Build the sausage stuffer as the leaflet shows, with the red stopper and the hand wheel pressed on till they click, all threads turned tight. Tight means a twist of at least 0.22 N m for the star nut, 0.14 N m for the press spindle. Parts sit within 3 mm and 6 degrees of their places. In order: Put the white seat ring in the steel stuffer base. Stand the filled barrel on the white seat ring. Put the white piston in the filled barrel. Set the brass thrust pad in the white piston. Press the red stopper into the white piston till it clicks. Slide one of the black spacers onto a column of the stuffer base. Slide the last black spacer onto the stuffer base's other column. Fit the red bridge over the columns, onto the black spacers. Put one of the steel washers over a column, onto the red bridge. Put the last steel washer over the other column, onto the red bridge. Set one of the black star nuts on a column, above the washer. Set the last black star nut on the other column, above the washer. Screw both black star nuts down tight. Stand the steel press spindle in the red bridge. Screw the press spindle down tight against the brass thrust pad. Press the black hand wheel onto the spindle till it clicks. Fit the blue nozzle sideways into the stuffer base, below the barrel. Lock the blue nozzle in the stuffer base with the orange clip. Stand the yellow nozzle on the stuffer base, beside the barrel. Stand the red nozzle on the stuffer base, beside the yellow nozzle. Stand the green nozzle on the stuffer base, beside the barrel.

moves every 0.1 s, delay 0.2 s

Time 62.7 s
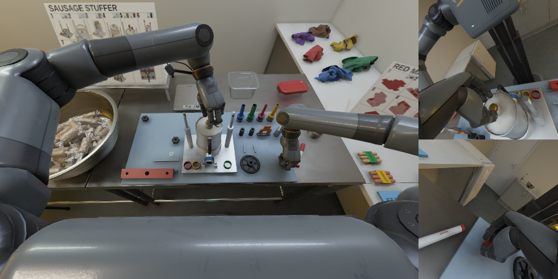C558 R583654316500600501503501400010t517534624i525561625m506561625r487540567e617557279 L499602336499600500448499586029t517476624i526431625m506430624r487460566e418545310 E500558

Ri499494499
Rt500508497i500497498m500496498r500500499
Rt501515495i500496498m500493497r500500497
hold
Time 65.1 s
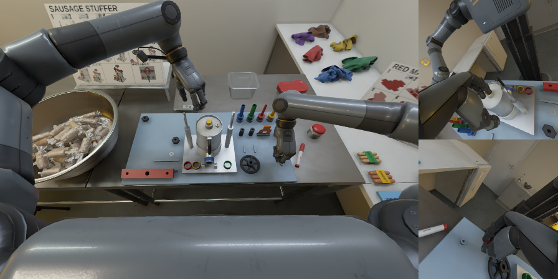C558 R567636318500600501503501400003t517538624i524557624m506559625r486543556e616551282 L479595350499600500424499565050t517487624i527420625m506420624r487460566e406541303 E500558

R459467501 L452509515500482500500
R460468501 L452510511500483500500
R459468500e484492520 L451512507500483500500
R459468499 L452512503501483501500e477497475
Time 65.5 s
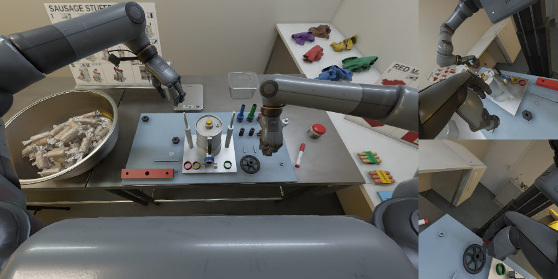C558 R550621318500600501503501400003t517538624i524557624m506559625r486543556e611549289 L458598357500600500410500543050t517487624i527420625m506420624r487460566e395541295 E500558

R458468500 L454511499501484501500e479495476
R458469502 L461509497500486500500e483496478
R458472505 L471508496500490500500
R458476512 L482504497500494500500
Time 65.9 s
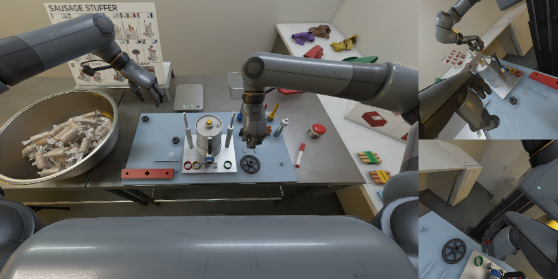C558 R534609318500600501503501400003t517538624i524557624m506559625r486543556e604546296 L441603357500600500403500523050t517487624i527420625m506420624r487460566e388540287 E500558

R458483520 L493502499
R463493529500500500500
R470504535
R480512533
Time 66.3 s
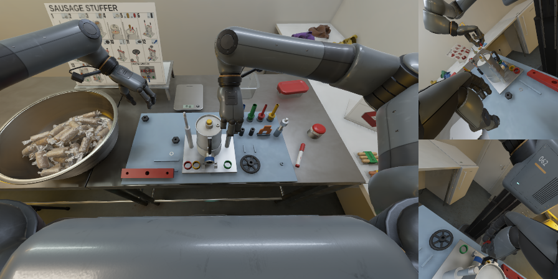C558 R514600326500600501502501400003t517538624i524557624m506559625r486543556e586546309 L434604356500600500401500515050t517487624i527420625m506420624r487460566e385540282 E500558

R489515524e477506508
R496512514e488501504
R500506505e497500501
hold
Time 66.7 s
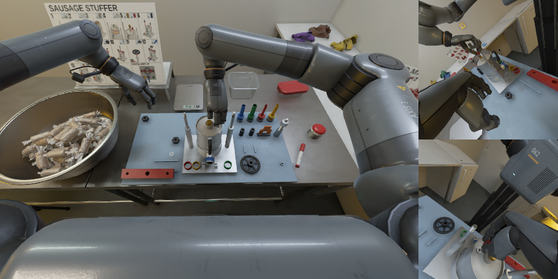C558 R508605336500600500503500400003t517538624i524557624m506559625r486543556e576549312 L434605356500600500401500516050t517487624i527420625m506420624r487460566e385540281 E500558

hold
hold
R500501501
R501502501500500501500
R501503500
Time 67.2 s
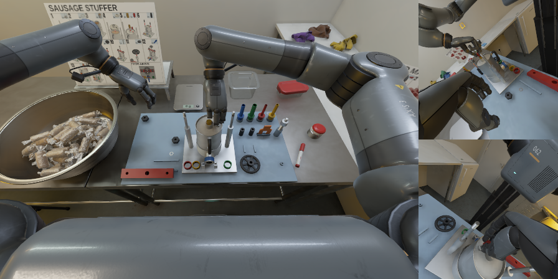C558 R508605337500600501502501400003t517538624i524557624m506559625r486543556e575548313 L434604356500600500401500516050t517487624i527420625m506420624r487460566e385540282 E500558

R501504500
R501505500
R500505500
R500504500
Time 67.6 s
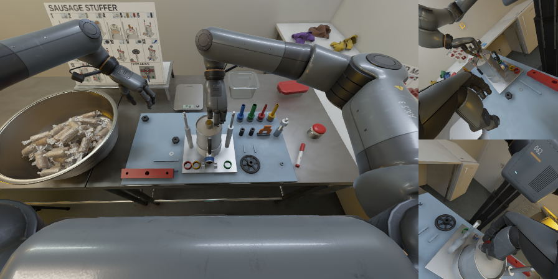C558 R508607338499600501502501400003t517538624i524557624m506559625r486543556e576549313 L434604356500600500401500516050t517487624i527420625m506420624r487460566e385540282 E500558

R500504500t502515495m500490496
R500503499
R500503500
R500502500
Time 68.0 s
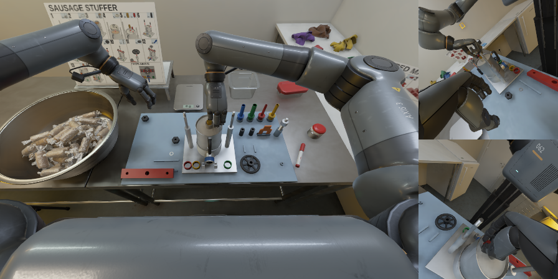C558 R508609338499600501502501400003t517538624i524557624m506559625r486543556e576550313 L434604356500600500401500516050t517487624i527420625m506420624r487460566e385540282 E500558

hold
hold
R500501500t503526489i499487495m500486493r500500501
R500504500t506538479i498481491m500480488
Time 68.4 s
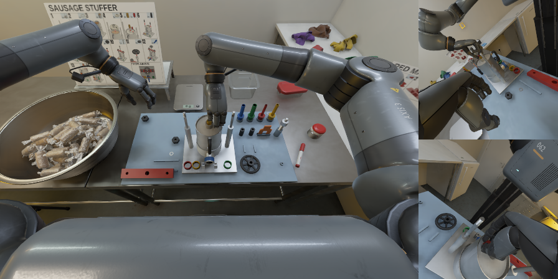C558 R508609338499600501502501400003t517537624i524557624m506558625r486543556e576550313 L434604356500600500401500516050t517487624i527420625m506420624r487460566e385540282 E500558

R500507500t506540476i498479490m500478487
R500509500t506540476
R500510500r500500499
R500511500
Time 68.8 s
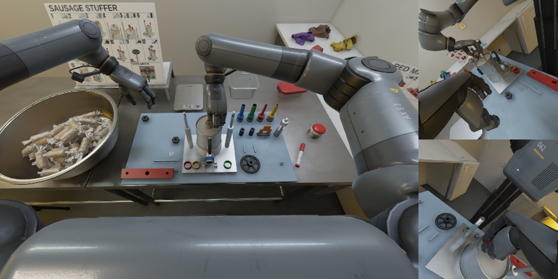C558 R508610338499600501502501400001t518539623i524556624m506558625r486543557e575551313 L434604357500600500401500516050t517487624i527420625m506420624r487460566e385540282 E500558

R500512500t506541476m500479488
R500513500
hold
R500513500
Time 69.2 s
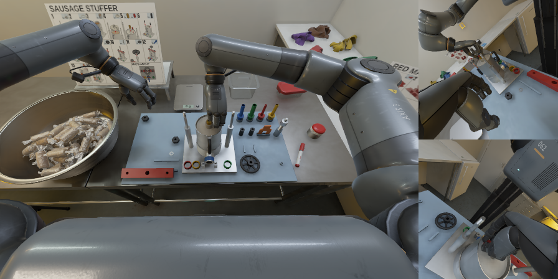C558 R508610338498600501502501400001t518539623i524556624m506558624r486543556e575551314 L434604357500600500401500516050t517487624i527420625m506420624r487460566e385540283 E500558

R500514500
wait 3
R500504500t502522491i499489496m500489495
R500497500t500499500i500499500m500499500
R500495500i500501500m500501500
R500496500t500499500i500501500m500501500
Rt500500499i500502499m500502499
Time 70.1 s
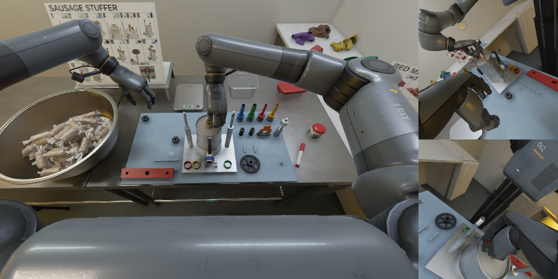C558 R508609337499600501502501400005t517537624i524557624m506559625r486543556e576551312 L434604356500600500401500516050t517487624i527420625m506420624r487460566e385540281 E500558

R500496499t500501499i500500499m500500499
R500488500t500494500i501506500m500505500r500499502
R500480503500502500500t500487500i501513501m500512500r500499505
R501479512500505500500t500485500i501513501m500512500r500500506
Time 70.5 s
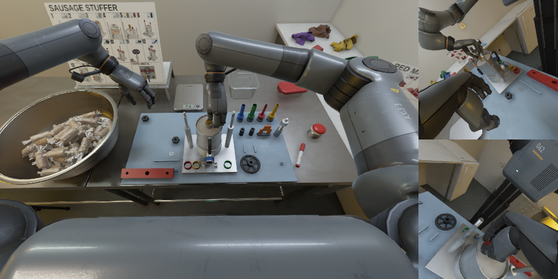C558 R508608338499600501502501400008t517536623i525559624m506561624r486542556e576550313 L434604356500600500401500516050t517487624i527420625m506420624r487460566e385540282 E500558

R503484523500507500500t499491500m500506500r500499506e494490502
R508498535500509500500r500499505e487496504
R515513541500511500500r500499504e486505504 L500500500
R524526536500512499500e495510501
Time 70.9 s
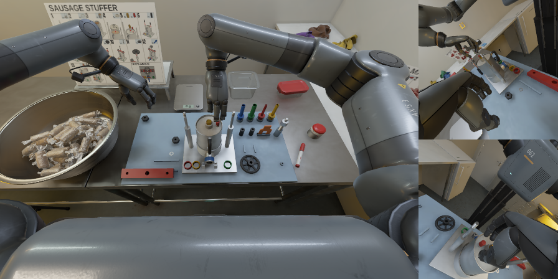C558 R509600345499600501495501400034t517522623i526572625m506573624r487541563e573547314 L434604356500600500401500516050t517487624i527420625m506420624r487460566e385540282 E500558

R531532526500512499500
R536536515500512500500
R537537506501511500500
R537540499501512500500
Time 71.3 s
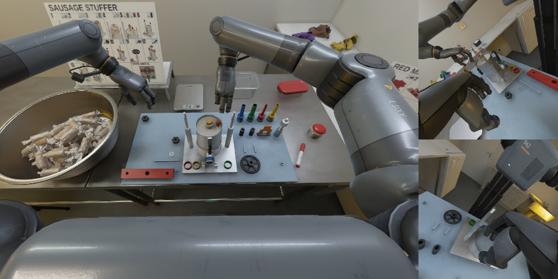C558 R520611358500600500477500403034t517521623i526572625m506572625r487541566e574552313 L434604356500600500401500516050t517487624i527420625m506420624r487460566e385540281 E500558

R535540496500512500500
R531542494500512500500e521514489
R524541494500510500500
R515535496500507500500
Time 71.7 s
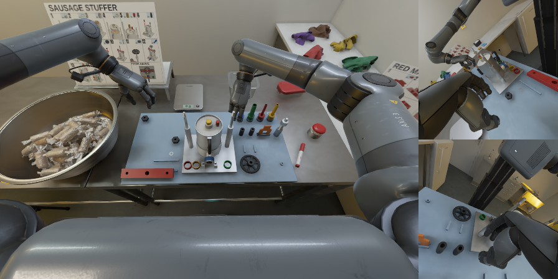C558 R535628358500600500461500408034t517521623i526572625m506572625r487541566e584559308 L434604356500600500401500516050t517487624i527420625m506420624r487460566e384540282 E500558

R507526497500504499500
R501513499
R500504500
hold
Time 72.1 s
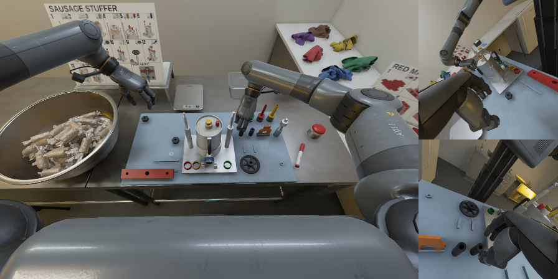C558 R541642356501600500452500412034t517521623i526572625m506572625r487541566e585564306 L434604356500600500401500516050t517487624i527420625m506420624r487460566e384540282 E500558

hold
R500507499500500501500
R500515498t500503500i500497500m500497500
R500519498t500505500i499495500m500495500
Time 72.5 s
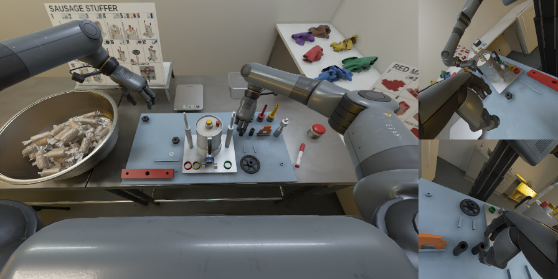C558 R541643357501600500452500412034t517521623i526572625m506572625r487541566e585565306 L434604356500600500401500516050t517487624i527420625m506420624r487460566e385540282 E500558

R500517499501500501500i499495500m500495500
R500510500t500504500i499494500m500495500
Rt500504500i499494500m500495500
Ri499494500m500495500
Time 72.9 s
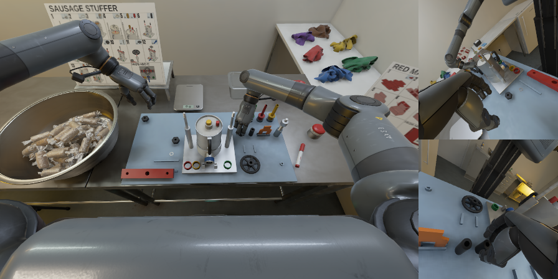C558 R541650356499600500452500412025t517526623i525567625m506567625r487541566e583569306 L434604356500600500401500516050t517487624i527420625m506420624r487460566e385540282 E500558

Rt500504500i499494500m500495500
Rt500504500i499494500m500495500
Rt500499500i500499500m500497500
Rt501506498i500496498m500498498
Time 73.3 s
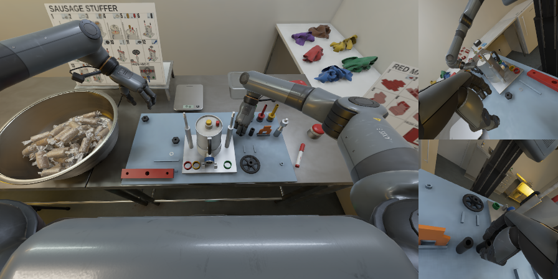C558 R541650356499600501452500412016t517529624i525561625m506562625r487541566e583569306 L434604356500600500401500516050t517487624i527420625m506420624r487460566e385540282 E500558

Rt501512496i500494497m500496497r500500497
Rt502517495i499492497m500494497
Rr500500497
R500498500t501514496r500500497
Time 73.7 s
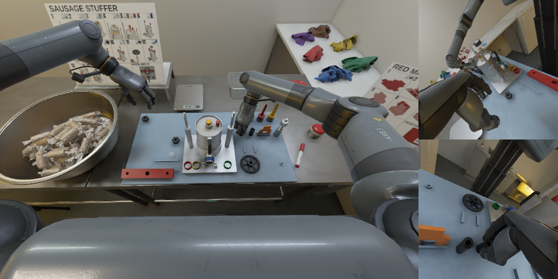C558 R541650356499600501452500412013t517530623i525560625m506561624r487541565e583568306 L434604356500600500401500516050t517487624i527420625m506420624r487460566e385540282 E500558

R500491499r500500497
R499483500r500500497e506489501
R495476500
R488471501r500501497
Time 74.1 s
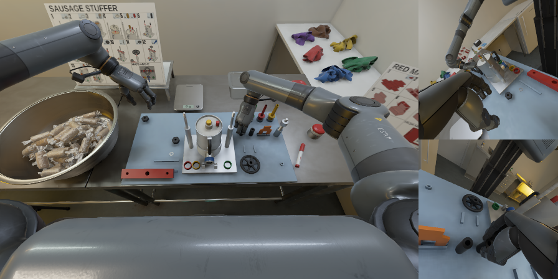C558 R541648356499600501452500412012t517531623i525560625m506561624r487541561e585566306 L434604356500600500401500516050t517487624i527420625m506420624r487460566e385540282 E500558

R480465501
R474460501
R471457500m500493497r500501498e494482507
R471457499e492480508
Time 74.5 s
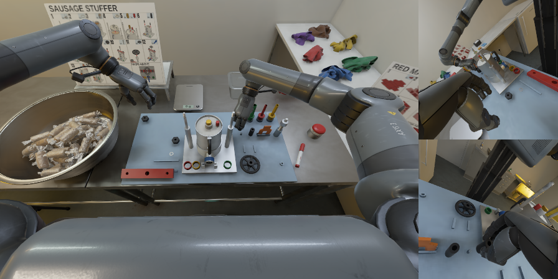C558 R534635356499600501452501412012t517531623i525560625m506561624r487542558e585560307 L434604356500600500401500516050t517487624i527420625m506420624r487460566e384540282 E500558

R472457497
R472457496
R473457495
R473457493
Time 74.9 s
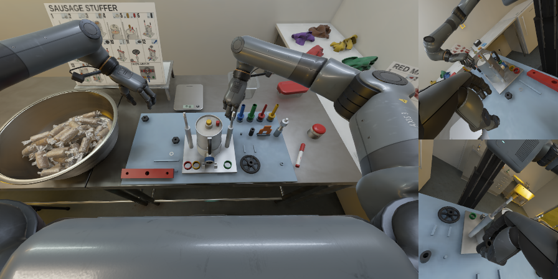C558 R522616356499600501452501412012t517531623i525560625m506560624r486542556e582552310 L434604356500600500401500516050t517487624i527420625m506420624r487460566e385540282 E500558

R473458491e490481505
R470459488e489479505
R468464485
R465468483
